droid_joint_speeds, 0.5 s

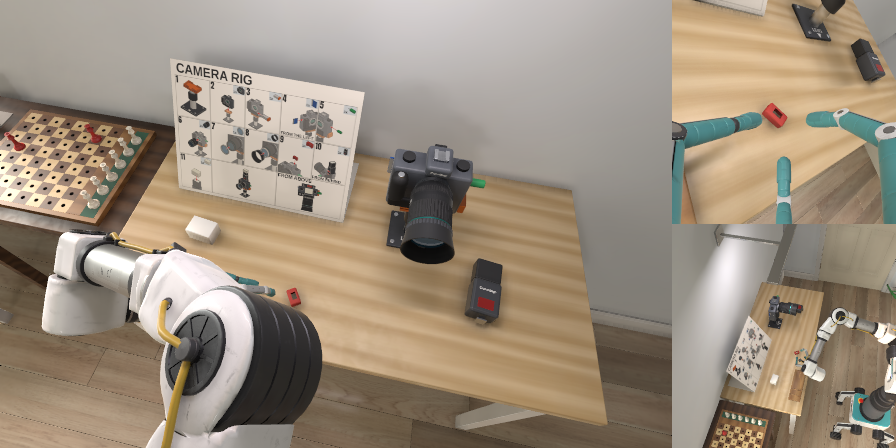R joints 114 6 -122 91 -108 99 34, 618 -113 78, 43 -65 -62, -72 -66 20, 52, tips 0 -32 200, 28 16 199, -28 16 200. Torso joints 242. Base. Camera 392 -295 767, 52 9 -85, 22 -98 2

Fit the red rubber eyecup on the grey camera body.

[-0.10, -0.18, -0.30, -0.15, -0.21, 0.08, -0.30, 0.70, 0.000, 0.000, 0.000, 0.000, 0.000, 0.000, 0.000, 0.000, 0.000, 0.000, 0.000, 0.000, 0.000]
